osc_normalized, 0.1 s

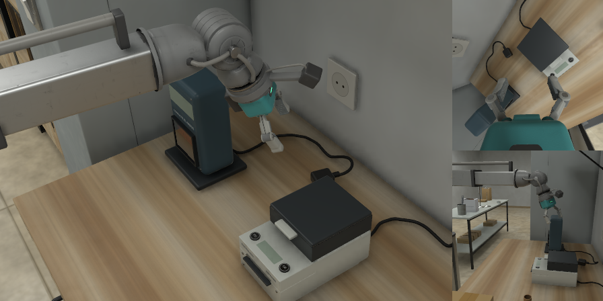R 171 906 263, 10 41 -91, 71 -67 -23, 63. Camera 796 472 838, -69 37 -63, 52 85 -8

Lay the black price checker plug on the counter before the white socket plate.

[-0.061, 0.099, 0.023, 0.045, -0.057, 0.091, -0.74]
